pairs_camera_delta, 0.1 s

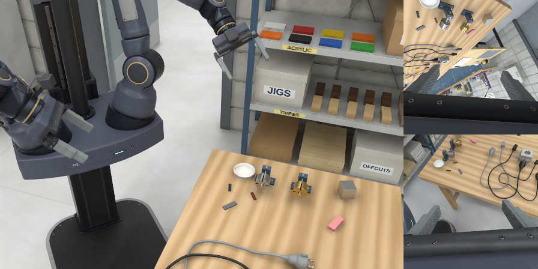R -269 16 978, 73 51 45, 11 56 -82, 110. L 135 -199 1251, 46 86 -22, 88 -48 -5, 110. Camera 904, 0 -80 -60

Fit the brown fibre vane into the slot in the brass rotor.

R: position x=+0 y=+1 z=+0 | L: position x=+0 y=+1 z=+0 grip=-6
